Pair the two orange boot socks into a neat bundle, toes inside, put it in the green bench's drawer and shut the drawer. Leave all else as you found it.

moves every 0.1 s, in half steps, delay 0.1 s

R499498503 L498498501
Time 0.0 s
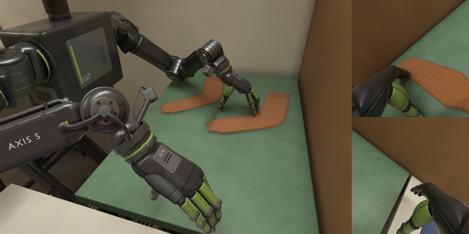C533 R495595315499600501593501463096t515488623i521606624m504606625r487607622l472604602e401554298 L545615428500600501407499536096t515512623i521394624m504394625r487393622l472396602e493602497

E510497
E536489
L499498503 E569479
E598470
E610467
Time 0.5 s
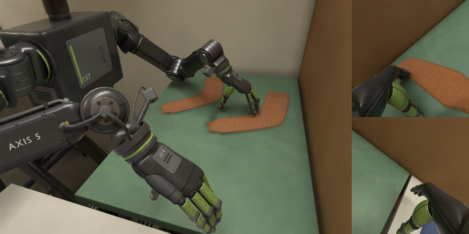C533 R495595315499600501593501463096t515488623i521606624m504606625r487607622l472604602e401554298 L545615428499600501407499536096t515512623i521394624m504394625r487393622l472396602e493602497

E601469
E572478
hold
hold
hold
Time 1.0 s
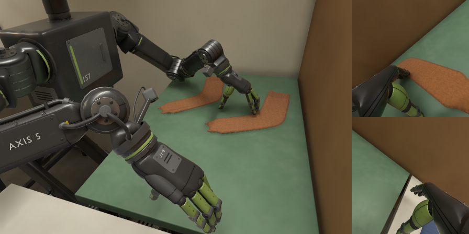C533 R495595315499600501593501463096t515488623i521606624m504606625r487607622l472604602e401554298 L545615428499600501407499536096t515512623i521394624m504394625r487393622l472396602e493602497

hold
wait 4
L500492498
L500484492498502498500e510488500
L499478486498504496500e518480503
L499470484500506494500e522474503
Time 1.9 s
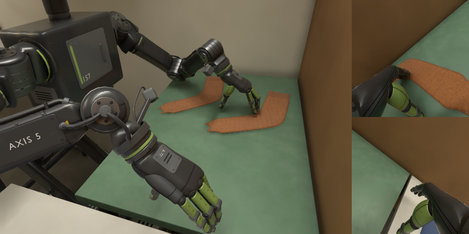C533 R495595315499600501593501463096t515488623i521606624m504606625r487607622l472604602e401554298 L545614427500600500407500536096t515512623i521394624m504394625r487393622l472396602e494601496

L499464480500508494500e528466501
L499456476498508494500e532456502
L499454478498508492500e534450504
L497450480500508492500e536442506
L495450484502506494500e536434508
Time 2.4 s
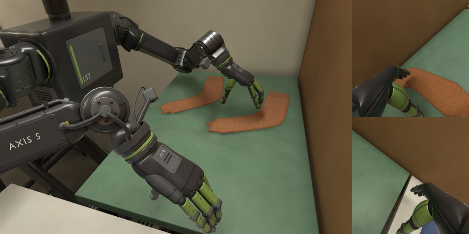C533 R495595315499600501593501463096t515488623i521606624m504606625r487607622l472604602e401554298 L546604421506600500410506542096t515512623i521394624m504394625r487393622l472396602e501591497

R498496502 L497448488502504494500e534426510
L496450494502504494500e529420513
L498452502504502494500e525416515
L500454510504498494500e519414517
L501456520504494496500e513412519
